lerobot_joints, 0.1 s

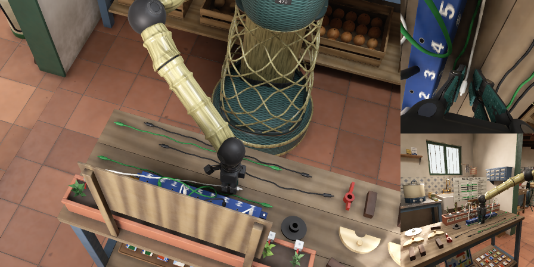R joints 102 24 55 83 107 60 143, 847 -88 819, 1 4 -100, -100 3 -1, 20. Torso joints 643. Base. Camera 1556 -59 2308, -51 -10 -85, -18 98 0
{"j1.pos": 101.6, "j2.pos": 24.3, "j3.pos": 54.6, "j4.pos": 83.0, "j5.pos": 107.3, "j6.pos": 59.8, "j7.pos": 142.6, "grip.pos": 18, "t1.pos": 643.3, "forward.pos": 0.0, "left.pos": 0.0, "turn_left.pos": 0.0}

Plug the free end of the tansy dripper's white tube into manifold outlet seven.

{"j1.pos": 101.6, "j2.pos": 24.3, "j3.pos": 54.6, "j4.pos": 83.0, "j5.pos": 107.3, "j6.pos": 59.8, "j7.pos": 142.2, "grip.pos": 0, "t1.pos": 643.1, "forward.pos": 0.0, "left.pos": 0.0, "turn_left.pos": 0.0}
